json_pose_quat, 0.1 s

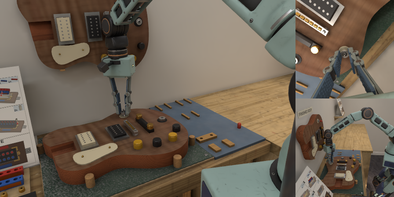R 565 281 85, 0 0 -100, 37 93 0, 21. Base. Camera -209 281 412, 93 -11 -36, -13 -99 -5
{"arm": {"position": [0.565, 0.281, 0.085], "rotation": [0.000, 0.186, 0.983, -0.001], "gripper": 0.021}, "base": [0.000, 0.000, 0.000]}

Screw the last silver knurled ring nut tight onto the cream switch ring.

{"arm": {"position": [0.565, 0.281, 0.080], "gripper": 0.012}}
